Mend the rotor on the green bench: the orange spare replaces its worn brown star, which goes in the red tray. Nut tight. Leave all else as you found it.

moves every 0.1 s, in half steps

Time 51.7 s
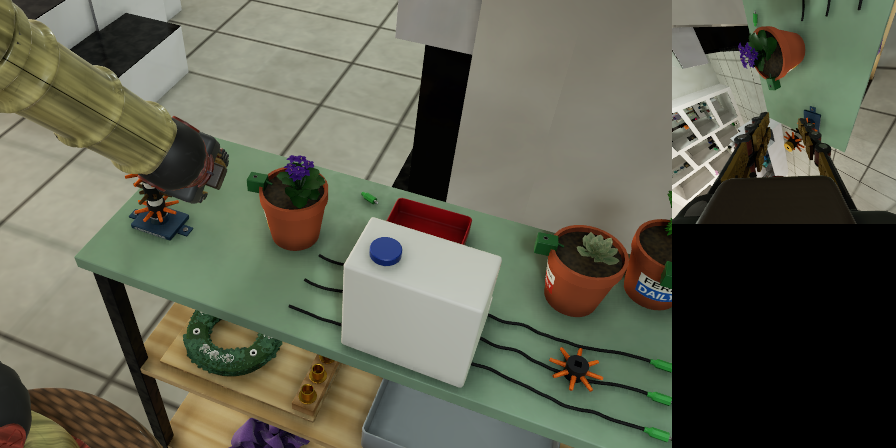C545 R450669447498572570467565432046e418543335

R452498549486492486500
R464498536481490494500
R472498529480490499500
R474500529480490499500e512480555
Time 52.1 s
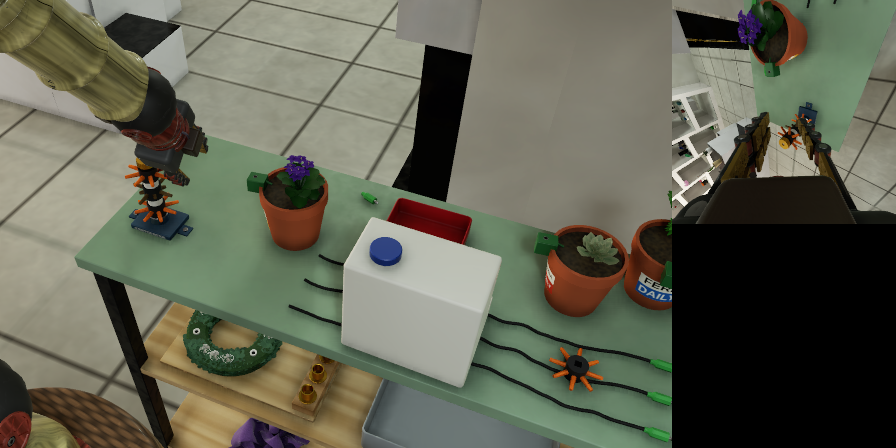C545 R441669455498581558475556421046e419538345

R473498525482488498500
R472496523482488498500
R471500525478488497500
R471502532477488496500
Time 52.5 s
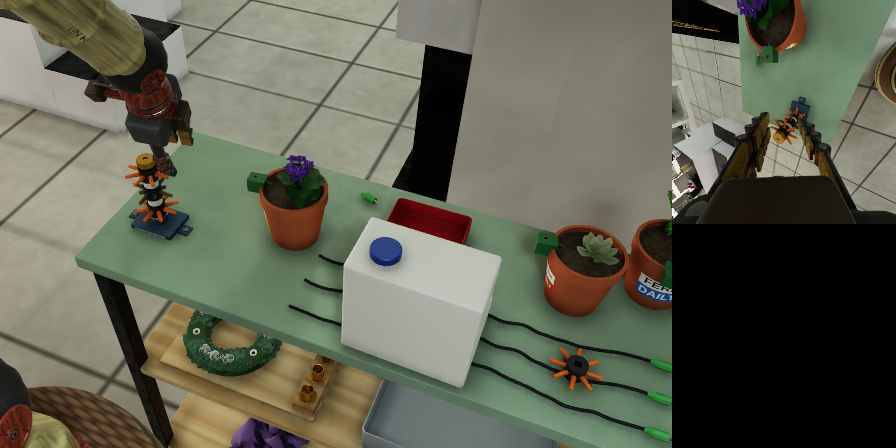C545 R435670462496589545484544411046e420536356

R467502533475486494500
R464500535473484495500
R462500537470484494500
R464502536470484494500
